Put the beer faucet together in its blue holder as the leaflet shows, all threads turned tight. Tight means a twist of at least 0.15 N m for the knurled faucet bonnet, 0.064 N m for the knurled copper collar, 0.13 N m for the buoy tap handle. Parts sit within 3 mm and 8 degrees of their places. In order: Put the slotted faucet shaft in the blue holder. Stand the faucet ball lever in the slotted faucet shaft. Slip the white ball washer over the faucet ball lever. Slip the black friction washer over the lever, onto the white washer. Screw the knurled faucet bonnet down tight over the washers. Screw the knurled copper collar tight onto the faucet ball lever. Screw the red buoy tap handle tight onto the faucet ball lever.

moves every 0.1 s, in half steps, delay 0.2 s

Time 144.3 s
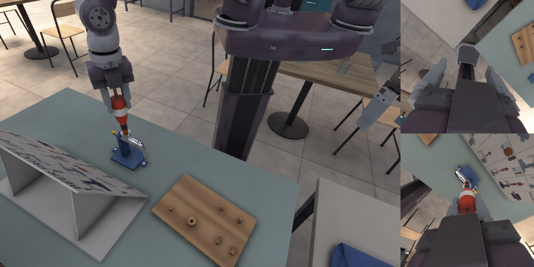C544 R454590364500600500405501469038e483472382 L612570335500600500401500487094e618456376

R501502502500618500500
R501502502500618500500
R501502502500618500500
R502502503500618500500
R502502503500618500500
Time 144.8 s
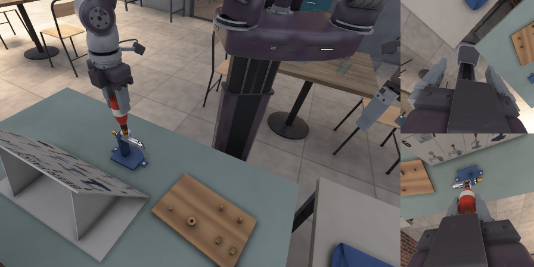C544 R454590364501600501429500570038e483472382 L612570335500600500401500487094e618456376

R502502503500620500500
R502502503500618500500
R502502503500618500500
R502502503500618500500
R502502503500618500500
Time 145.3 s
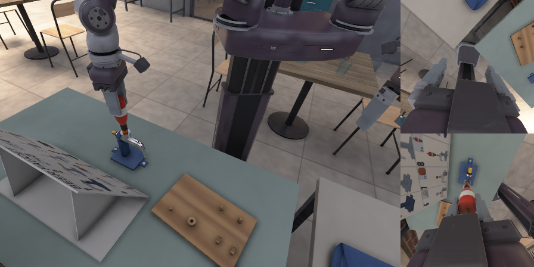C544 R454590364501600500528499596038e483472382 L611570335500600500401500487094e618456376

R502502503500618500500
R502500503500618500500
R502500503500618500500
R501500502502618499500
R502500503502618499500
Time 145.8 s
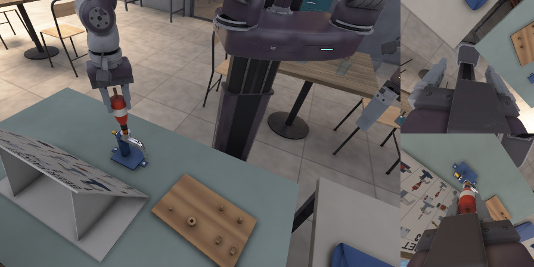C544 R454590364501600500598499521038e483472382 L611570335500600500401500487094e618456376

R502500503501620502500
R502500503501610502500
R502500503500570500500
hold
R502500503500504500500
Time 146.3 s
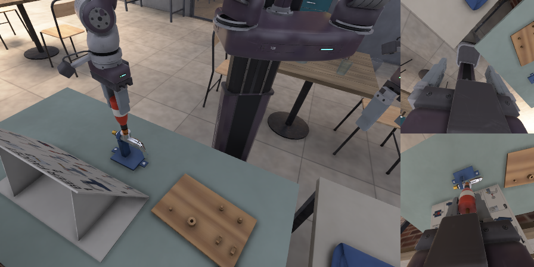C544 R454590364501600500574500433038e483472382 L612570335500600500401500487094e618456376

hold
R501500502500500500510
R501500502500500500508
hold
R502498503
R502498503500490500500
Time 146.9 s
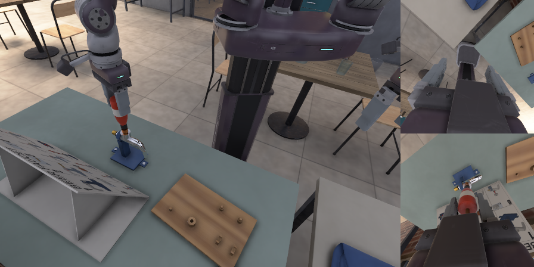C544 R454590364501600500572500431048e483472382 L611570335500600500401500487094e618456376

R502498503500450500500
R501498502500406500500
R501498502500384500500
R501498502500382500500
R502498503500380500500
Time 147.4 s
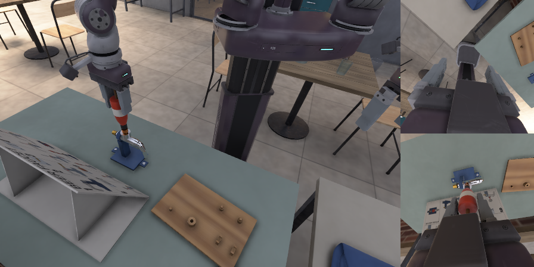C544 R454590364501600501596499471046e483472382 L611570335500600500401500487094e618456376

R502498503500380500500
R502498503500380500500
R504498502499380498500
R503498501499380498500
R501498502500380500500
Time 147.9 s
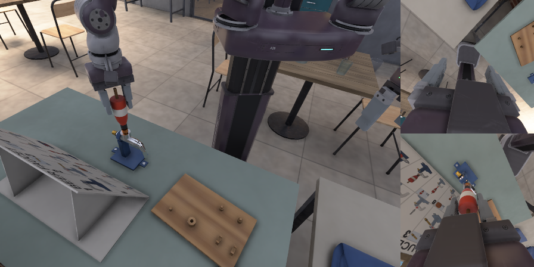C544 R454590364501600501569499572046e483472382 L611570335500600500401500487094e618456376

R502498503500380500500
R502498503500380500500
R502498503500380500500
R501498502500380500500
R501498502500380500500
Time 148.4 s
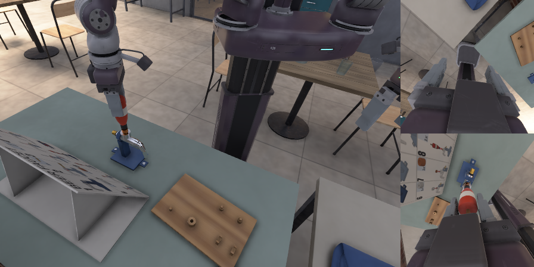C544 R454590364501600501466499594046e483472382 L611570335500600500401500487094e618456376

R502498503500380500500
R502498503499380498500
R501496502499380498500
R501496502500380500500
R502498503498380501500
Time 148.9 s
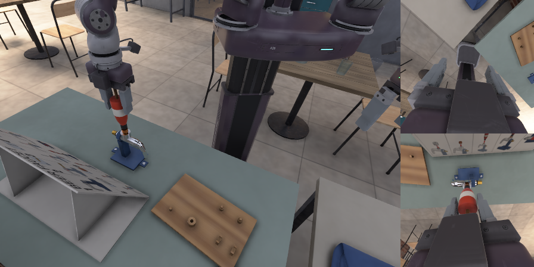C544 R454590364501600501401501512046e483472382 L611570335500600500401500487094e618456376

R502498503498380501500
R502498503500378500500
R502498503500380500500
R501498502500380500500
R501498502498382501500
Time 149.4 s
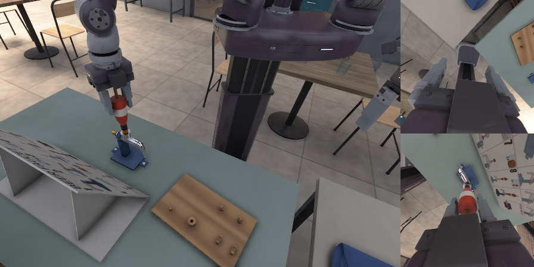C544 R454590364501600501446501416046e483472382 L611570335500600500401500487094e618456376

R502498503498388501500
R502498503500428500500
hold
hold
hold
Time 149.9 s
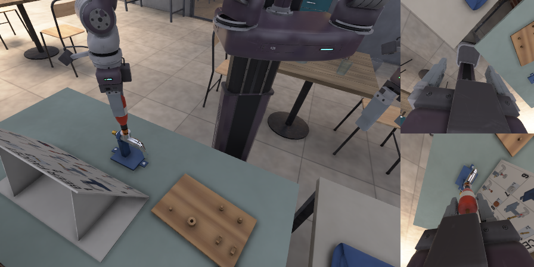C544 R454590364501600501529501404046e483472382 L611570335500600500401500487094e618456376

R502498503498500501460
R502498503500500500460
R501498502500500500462
hold
R502498503500526500500
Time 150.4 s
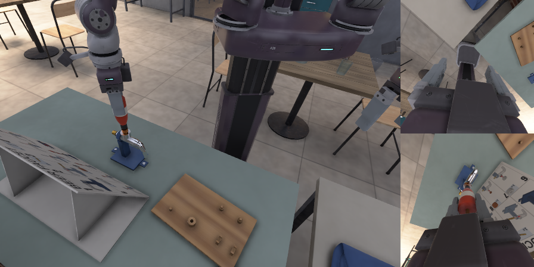C544 R454590364501600501529500404038e483472382 L611570335500600500401500487094e618456376

R502498503500574500500
R502498503500608500500
R502498503500618500500
R501498502500620500500
R501498502500620500500
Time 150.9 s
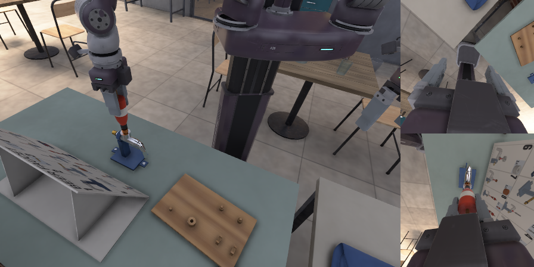C544 R454590364501600500462501407038e483472382 L611570335500600500401500487094e618456376

R501498502501618502500
R502498503501620502500
R502498503500620500500
R501498502500620500500
R501498502500622500500
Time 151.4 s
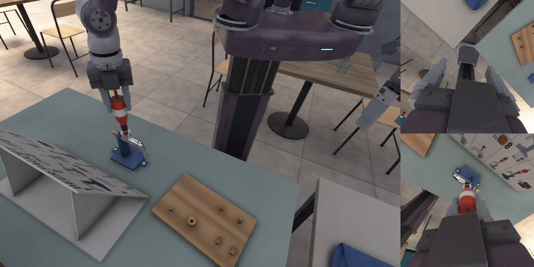C544 R454590364500600501400500492038e483472382 L611570335500600500401500487094e618456376

R501498502500622500500
R501498502500620500500
R502498503500620500500
R502498503500620500500
R502498503501620502500
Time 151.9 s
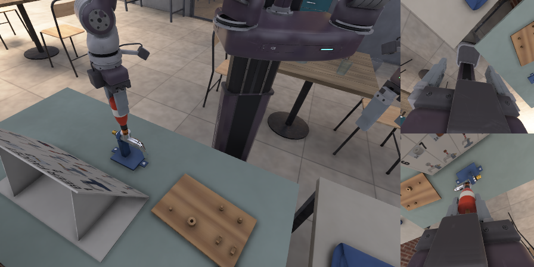C544 R454591364501600501449500586038e483472382 L611570335500600500401500487094e618456376

R502498503501620502500
R502498503500620500500
R501498504500620500500
R502498503500620500500
R502498503501620502500
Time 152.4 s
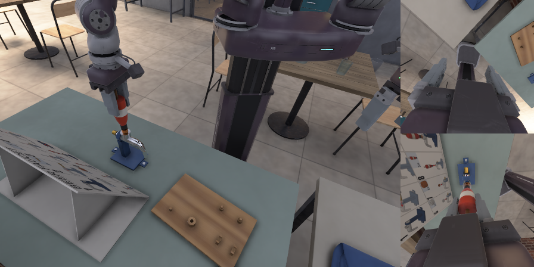C544 R454591364501600500554499584038e483472382 L611570335500600500401500487094e618456376

R502498503500620500500
R502498503500620500500
R502498503500620500500
R502498503502620499500
R501498502500620500500
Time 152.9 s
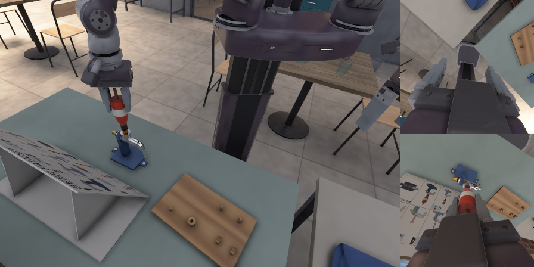C544 R454591364500600500599500489038e483472382 L611570335500600500401500487094e618456376

R501498502500594500500
R501498502500546500500
hold
hold
R502498503500500500510
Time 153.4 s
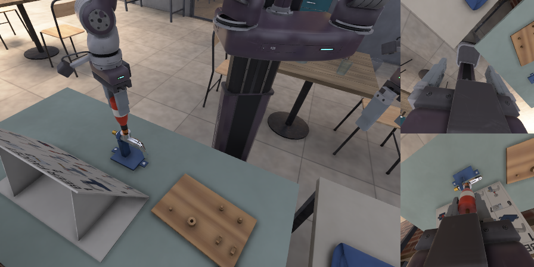C544 R454591364501600501573500431038e483473382 L611570335500600500401500487094e618456376

R502498503500500500508
R502498503500492500500
R501496502498452501500
R501496502498408501500
R502498503500386500500
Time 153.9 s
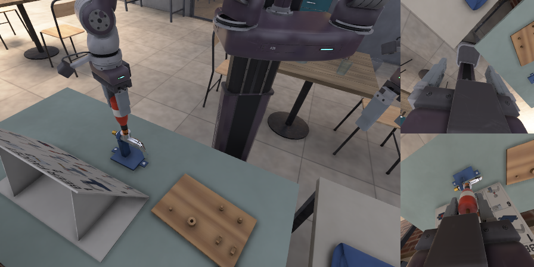C544 R454591364501600500582500443046e483472382 L611570335500600500401500487094e618456376

R504498502500384500500
R503498501500382500500
R501498502500382500500
R502498503500382500500
R502498503500382500500
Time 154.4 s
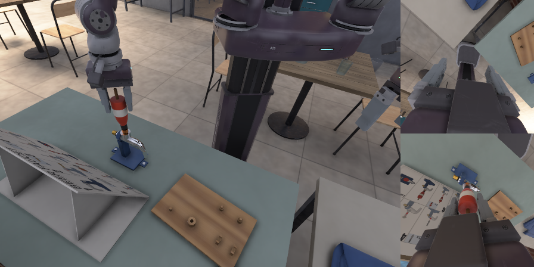C544 R454591364501600501590499544046e483472382 L611570335500600500401500487094e618456376

R501498502500382500500
R501498502499382498500
R502498503499382498500
R502498503500382500500
R501498502500382500500
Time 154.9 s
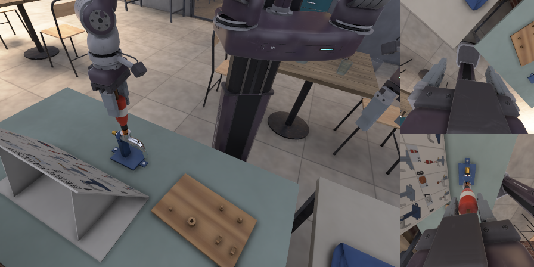C544 R454591364501600501502499600046e483472382 L611570335500600500401500487094e618456376

R501498502500382500500
R502498503500382500500
R502496503500384500500
R502496503500384500500
R501498502500382500500
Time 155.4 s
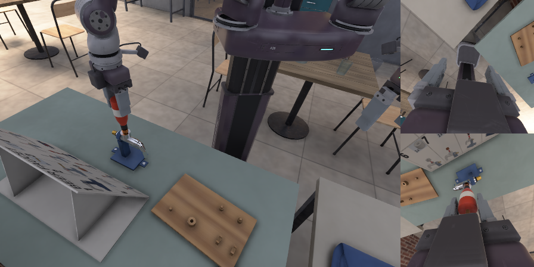C544 R454591364501600501412500548046e483472382 L611570335500600500401500487094e618456376

R501498502500380500500
R501498502500382500500
R502498503500382500500
R502498503499382498500
R502498503499382498500
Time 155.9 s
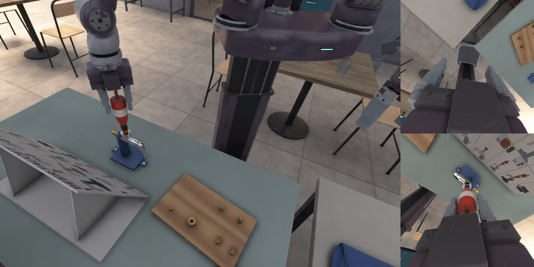C544 R454591364501600501417501444046e483472382 L611570335500600500401500487094e618456376

R501498502498390501500
R501498502498430501500
hold
hold
R502496503500500500500
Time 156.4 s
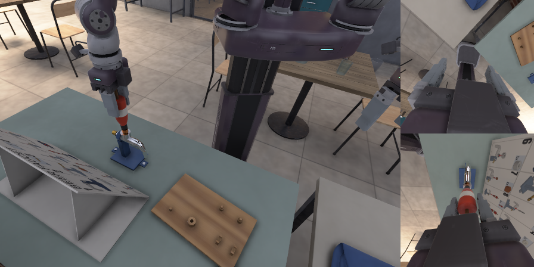C544 R454591364501600501477501403046e483472382 L611570335500600500401500487094e618456376

hold
hold
R501498502500500500460
R501498502500500500460
R501498502500500500460
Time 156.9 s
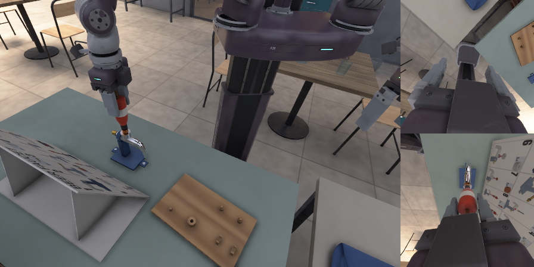C544 R454591364501600501477501403044e483472382 L611570335500600500401500487094e618456376

R502498503500502500490
R502498503498508501490
R502498503498548501490
R501498502500592500500
R501498502500614500500
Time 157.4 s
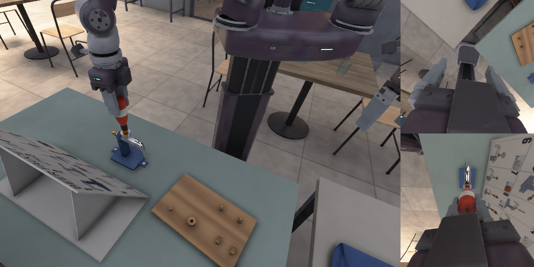C544 R454591364501600500463500407038e483472382 L611570335500600500401500487094e618456376

R501500502501618502500
R501500502500618500500
R501500502500618500500
R502500503500618500500
R502500503500618500500
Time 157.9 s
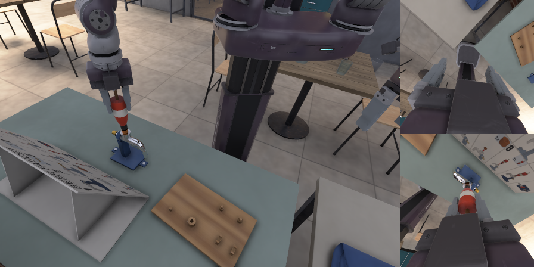C544 R454591364501600500401501488038e483472382 L612570335500600500401500487094e618456376

R502498503500618500500
R501498502500620500500
R501498502500618500500
R502498503501618502500
R502498503501618502500
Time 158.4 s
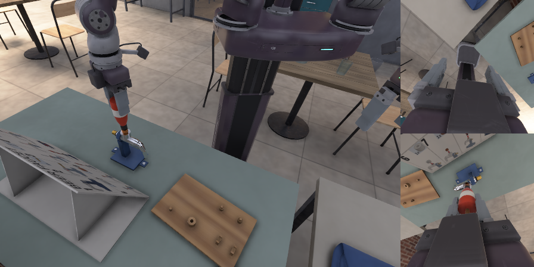C544 R454591364501600500444500583038e483472382 L611570335500600500401500487094e618456376

R502498503500618500500
R501498504500618500500
R501498504500620500500
R502498503500620500500
R502500503502618499500
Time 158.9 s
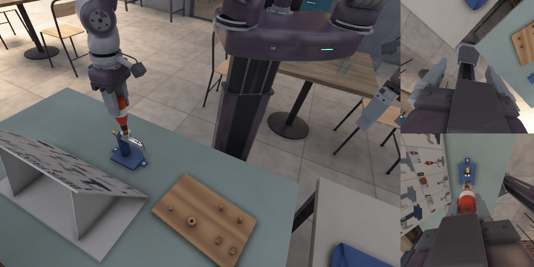C544 R454591364501600500547500588038e483472382 L611570335500600500401500487094e618456376

R502500503502616499500
R502500503500618500500
R504498502500618500500
R502498503500618500500
R502500503500618500500
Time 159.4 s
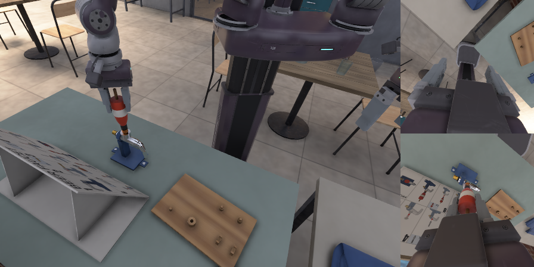C544 R454591364501600500600499499038e483472382 L611570335500600500401500487094e618456376

R502500503500610500500
R502500503500570500500
R501498502502526499500
hold
R501498502500500500500
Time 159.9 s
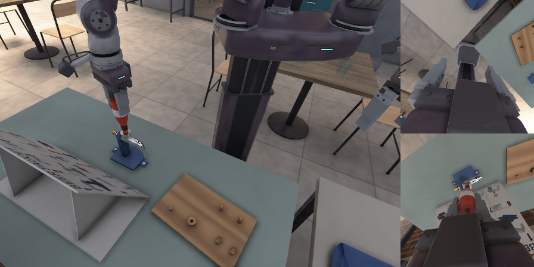C544 R454591364501600500573500431038e483472382 L611570335500600500401500487094e618456376

hold
hold
R502498503500500500510
R501498502500500500508
R501498502500492500500
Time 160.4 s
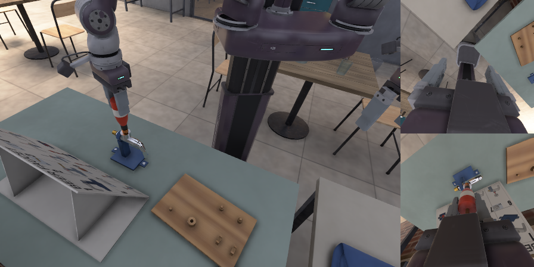C544 R454591364501600501573500431048e483473382 L611570335500600500401500487094e618456376

R501498502498452501500
R502498503498408501500
R502498503500386500500
R504498502500382500500
R503498501500382500500
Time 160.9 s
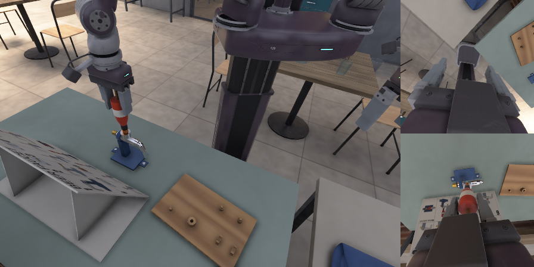C544 R454591364501600501598499480046e483473382 L611570335500600500401500487094e618456376

R501498502500382500500
R501498502500382500500
R502498503500382500500
R502498503500382500500
R502498503499380498500
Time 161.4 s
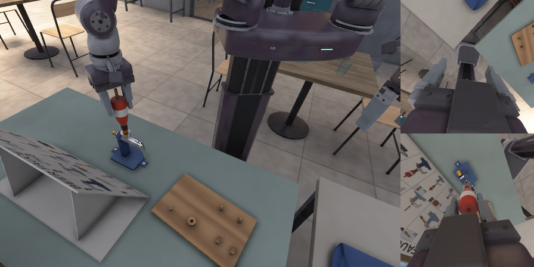C544 R454591364500600501563499578046e483473381 L611570335500600500401500487094e618456376

R502498503499382498500
R501498502500382500500
R501496502500384500500
R501496502500382500500
R502498503498382501500
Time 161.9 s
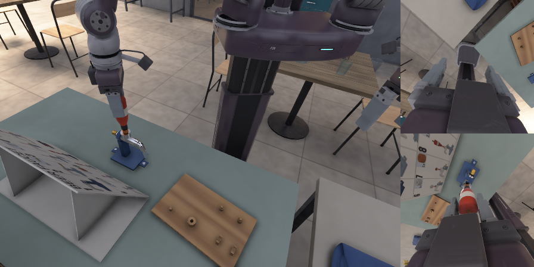C544 R454591364501600501460499592046e483473382 L611570335500600500401500487094e618456376

R502498503500382500500
R502498503500382500500
R501498502500382500500
R501498502500382500500
R501498502500382500500
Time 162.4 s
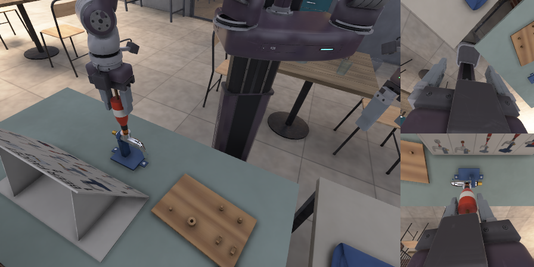C544 R454591364501600501400501507046e483473382 L611570335500600500401500487094e618456376

R502498503500382500500
R502498503500382500500
R502498503500382500500
R501498502498390501500
R501496502498430501500
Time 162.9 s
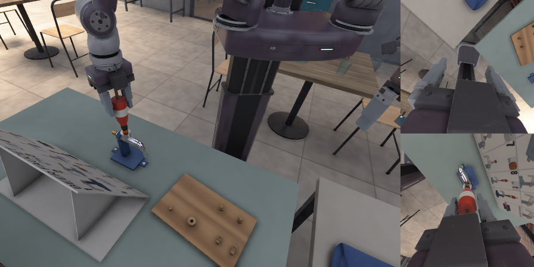C544 R454591364501600501448501415046e483473382 L611570335500600500401500487094e618456376

R502496503500474500500
hold
hold
R501498502500500500460
R501498502500500500460
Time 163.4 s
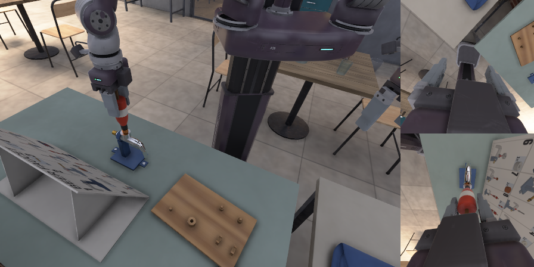C544 R454591364501600501477501403046e483472382 L611570335500600500401500487094e618456376

R501498502500500500462
hold
R502498503498508501500
R502498503498550501500
R501498502500594500500
R501498502500612500500
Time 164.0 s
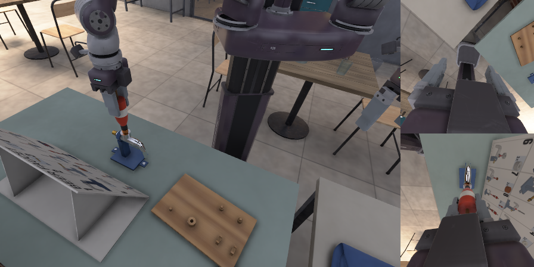C544 R454591364501600501471501404038e483472382 L611570335500600500401500487094e618456376

R501498502500616500500
R501498502500618500500
R501498502500620500500
R502498503501618502500
R502498503501618502500
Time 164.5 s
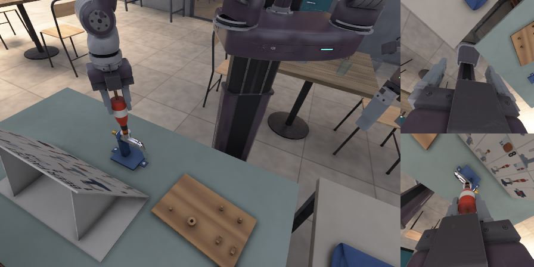C544 R454591364501600501403501477038e483473382 L611570335500600500401500487094e618456376

R501498502500618500500
R501498502500618500500
R502498503500618500500
R502498503501618502500
R501498504501618502500
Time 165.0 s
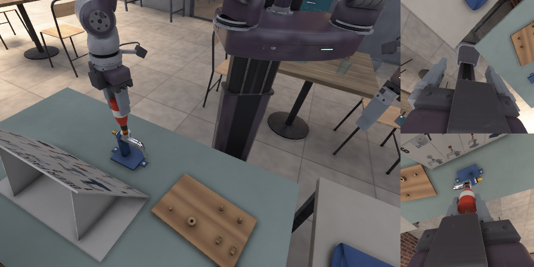C544 R454591364501600501435500576038e483473382 L611570335500600500401500487094e618456376

R501498504500618500500
R501498504500618500500
R502498503501616502500
R502498503503618501500
R502498503502618499500
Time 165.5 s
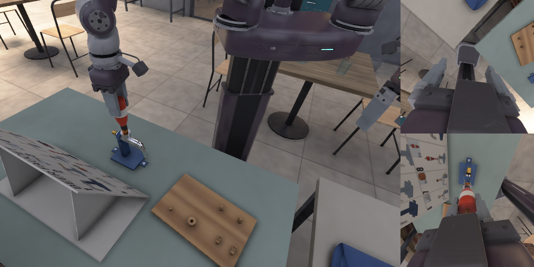C544 R454591364501600500537500593038e483473382 L611570335500600500401500487094e618456376

R502498503500618500500
R502498503500620500500
R502498503500618500500
R502498503500618500500
R502498503500618500500
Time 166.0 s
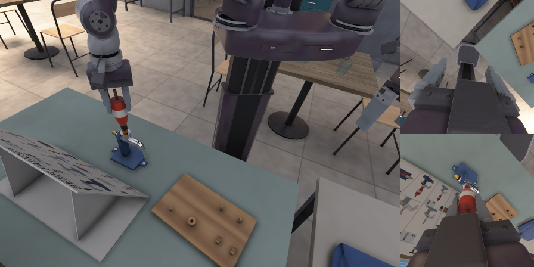C544 R454591364501600500600499509038e483473382 L611570335500600500401500487094e618456376

R502498503500610500500
R504498502500570500500
hold
hold
R501498502
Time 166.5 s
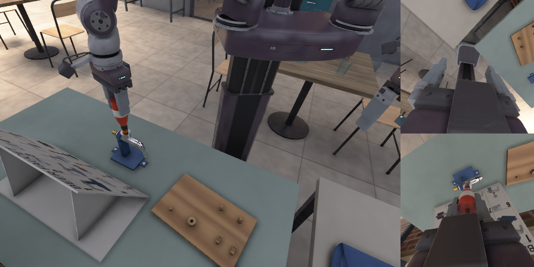C544 R454591364500600500573500431038e483473382 L611570335500600500401500487094e618456376

R501498502500500500510
R502498503500500500508
hold
hold
R501498502500492500500
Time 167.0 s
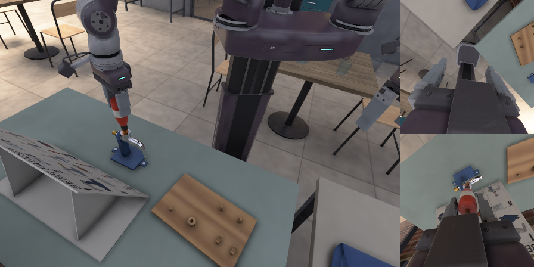C544 R454591364500600500573500431046e483473382 L611570335500600500401500487094e618456376

R501498502500452500500
R501498502500408500500
R501498502500388500500
R501498502500382500500
R502498503500380500500
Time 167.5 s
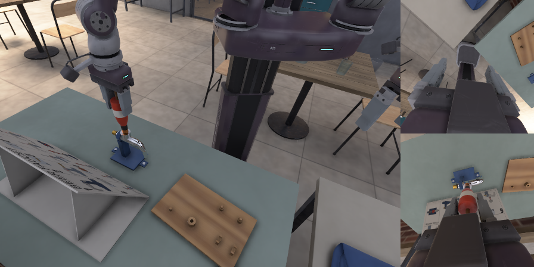C544 R454591364501600501595500470046e483473382 L611570335500600500401500487094e618456376

R502498503500382500500
R502498503499382498500
R501498502499384498500
R501496502500382500500
R501496502500382500500
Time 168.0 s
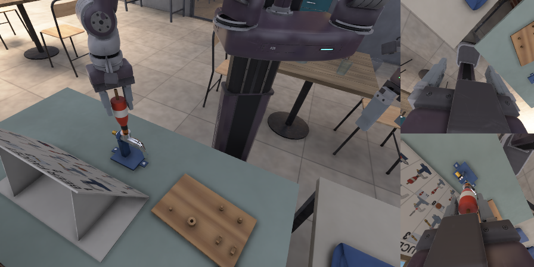C544 R454591364501600501571499571046e482473382 L611570335500600500401500487094e618456376

R502498503500382500500
R502498503500382500500
R502498503500382500500
R501498502500382500500
R501498502499382498500
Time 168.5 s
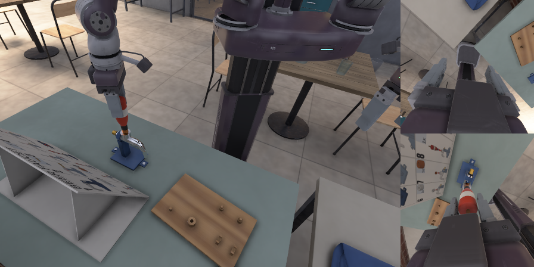C544 R454591364501600501470499595046e483473382 L611570335500600500401500487094e618456376

R501498502499382498500
R502498503500382500500
R502498503498382501500
R504498502498382501500
R502498503500382500500
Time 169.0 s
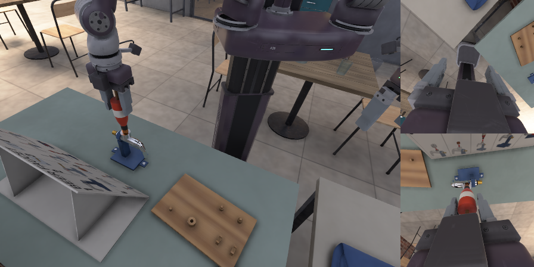C544 R454591364501600501402501517046e482473382 L611570335500600500401500487094e618456376

R501498502500382500500
R501498502500382500500
R501496502498382501500
R502496503498390501500
R502498503500430500500
